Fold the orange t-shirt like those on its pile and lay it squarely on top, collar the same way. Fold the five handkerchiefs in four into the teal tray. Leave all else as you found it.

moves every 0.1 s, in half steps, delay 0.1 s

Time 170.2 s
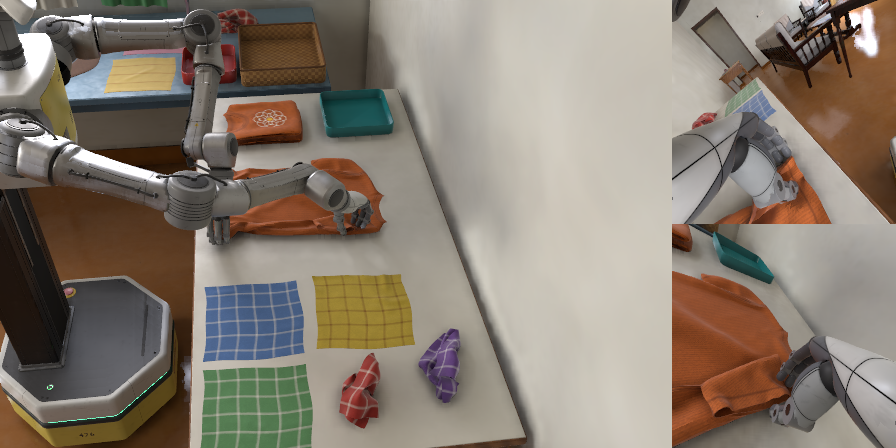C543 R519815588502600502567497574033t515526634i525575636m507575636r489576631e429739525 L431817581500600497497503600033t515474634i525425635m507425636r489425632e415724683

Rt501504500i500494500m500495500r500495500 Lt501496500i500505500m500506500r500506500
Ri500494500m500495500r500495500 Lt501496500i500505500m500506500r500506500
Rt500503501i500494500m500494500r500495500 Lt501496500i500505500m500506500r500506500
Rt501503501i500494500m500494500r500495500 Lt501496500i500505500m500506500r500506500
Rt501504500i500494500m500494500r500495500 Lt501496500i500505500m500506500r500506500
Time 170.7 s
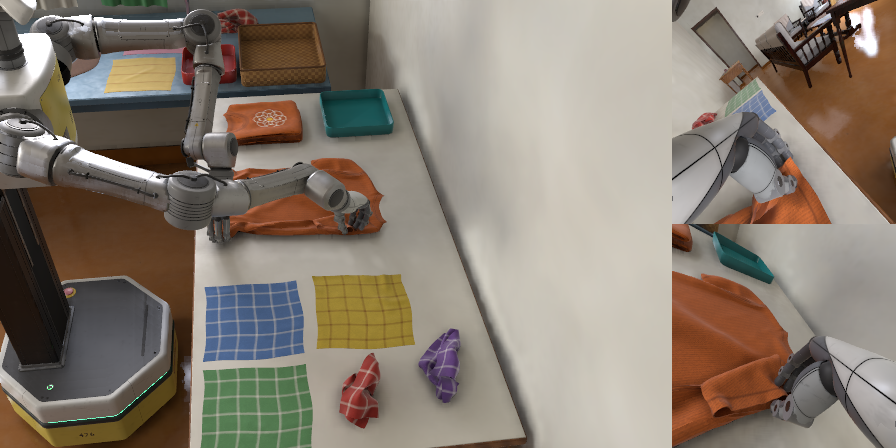C543 R519815588502600502567497574019t515531634i525566636m507566636r489568631e429739525 L431817581500600497497503600018t516468634i525433635m507434636r489434632e415724683

Rt501506500i500494500m500494500r500495500 Lt501496500i500505500m500506500r500506500
Rt501506500i500494500m500494500r500495500 Lt501496500i500505500m500506500r500506500
Rt501505500i500494500m500494500r500495500 Lt501496500i500505500m500506500r500506500
Rt501506500i500493500m500494500r500495500 Lt501496500i500506500m500506499r500506500
Rt501506500i500493499m500494500r500495500 Lt501496500i500506499m500506499r500506499
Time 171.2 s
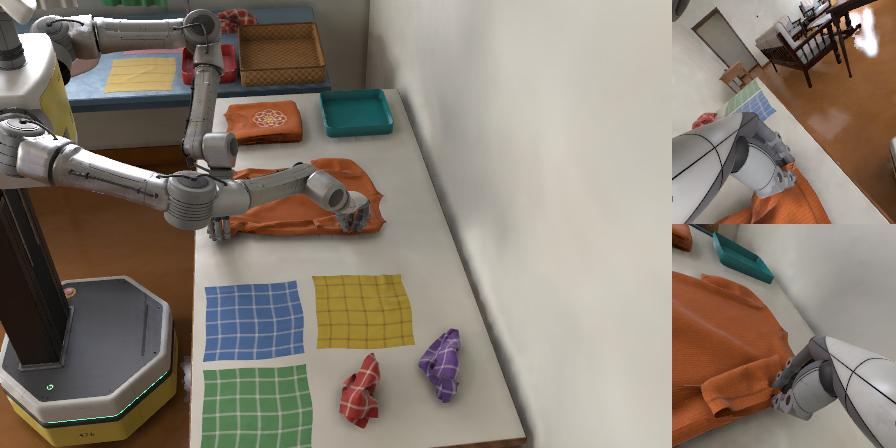C543 R519815588502600502567497574003t517539635i525557636m507557636r489560631e429739525 L431817581500600497497503600004t517462634i525440636m507443636r489443632e415724683

Rt501506500m500494500r500495500 Lt501496500i499506499m500505499
Rt501507500m500496499r500495500 Lt501495500i499505499m500504500
Rt501505499i499498500r500495500 Lt501494500r500501500
Rt503522491i496489495m499492495 Lt501496499m499502499
Rt505539481i493478490m498487493 Lt502479492i497511496m499508496
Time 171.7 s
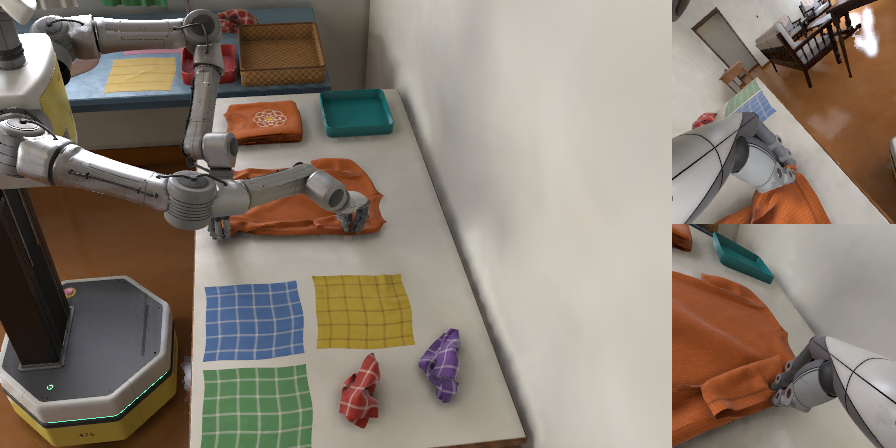C543 R519815588502600502567497574000t517541636i526555636m507554637r489552632e429739525 L431817581500600497497503600000t517460636i525445636m507446637r489448631e415724683

Rt508550470i491472484m498483490 Lt505463482i495520491m498513493
Rt507549471 Lt507452472i493527486m498517491
Rt507548471i491473485m496485491 Lt507452472m497516491
Rt507547471i491473485m498485491 Lt507453472
Rt507547471 Lt507453472
